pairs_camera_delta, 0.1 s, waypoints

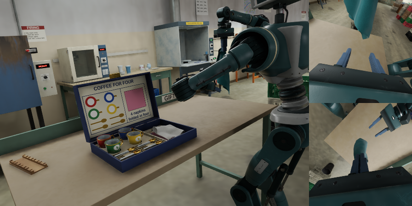R 420 -323 1357, 9 96 25, -96 15 -23, 2. L 360 -78 1356, 69 19 69, 69 11 -72, 55. Base. Camera 449, -10 -97 -24

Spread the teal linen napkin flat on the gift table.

R: position x=+0 y=+0 z=-1 rotation rx=+0.6 ry=+8.9 rz=+2.6 grip=-2 | L: position x=+14 y=+7 z=+3 rotation rx=+0.7 ry=+0.3 rz=-0.6 | base forward=+0 left=+0 turn_left=+0.0
